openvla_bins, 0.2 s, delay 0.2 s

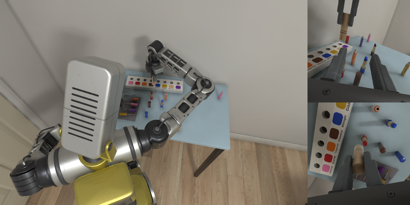R 0 -139 1072, -4 55 83, 45 75 -48, 18. L -116 -52 1046, 94 -26 21, 33 79 -51, 40. Base. Camera 999, 3 -55 -84

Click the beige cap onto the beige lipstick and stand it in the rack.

160 118 157 127 148 159 0 128 128 128 128 128 128 93 128 128 128
